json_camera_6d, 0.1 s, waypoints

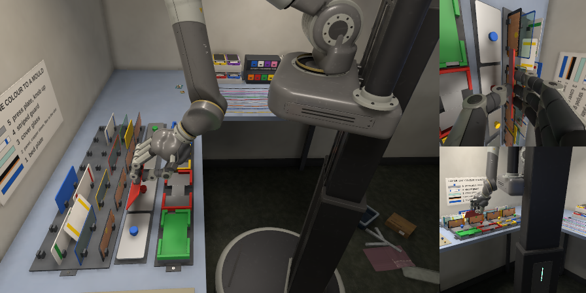R -221 77 834, -69 61 39, -72 -53 -45, 0, tips 0 -12 176, 30 9 178, 0 10 178, -30 10 178. Base. Camera 712, 4 -80 -59
{"arm": {"position": [-0.221, 0.077, 0.834], "rotation": [0.070, 0.594, -0.802, -0.719, -0.527, -0.453], "gripper": 0.000, "thumb": [0.000, -0.012, 0.176], "index": [0.030, 0.009, 0.178], "middle": [0.000, 0.010, 0.178], "ring": [-0.030, 0.010, 0.178]}, "base": [0.000, 0.000, 0.000]}

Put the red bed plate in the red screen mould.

{"arm": {"position": [-0.165, 0.082, 0.880], "rotation": [0.069, 0.596, -0.800, -0.684, -0.556, -0.473], "gripper": 0.000, "thumb": [0.000, 0.000, 0.170], "index": [0.030, 0.003, 0.175], "middle": [0.000, 0.004, 0.176], "ring": [-0.030, 0.005, 0.176]}, "base": [0.001, 0.000, 0.000]}
